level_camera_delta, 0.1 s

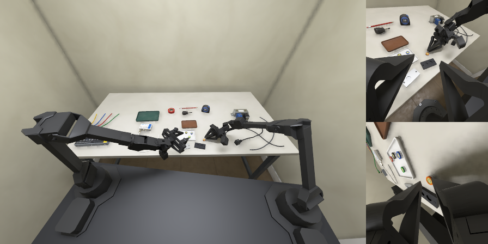R 169 683 553, -74 67 1, 67 74 -2, 18. L 10 527 436, 64 47 61, 67 5 -74, 45. Camera 1511, 0 69 72, 100 0 0

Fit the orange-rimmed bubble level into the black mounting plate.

R496499499522480500514 L500500500
